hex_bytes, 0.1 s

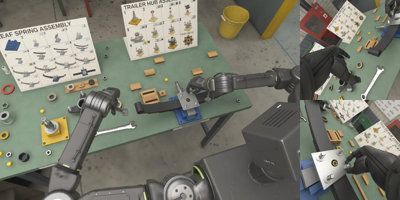R 228 877 530, -5 100 4, -75 -7 66, 1, tips 2 30 105, 21 50 106, 6 38 61, -8 35 55, -18 34 50. L -111 755 396, 0 100 0, -14 0 -99, 45, tips 13 0 104, 13 -79 106, 6 -37 62, -8 -34 55, -18 -33 50. Base. Camera 988, 3 88 48, 100 -3 0

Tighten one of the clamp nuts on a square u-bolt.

800800800800800800FFF81B7FB8047EF80380080080080080080080080080080080080080080080080071D800800800800800800800800800800800800800800800800800800
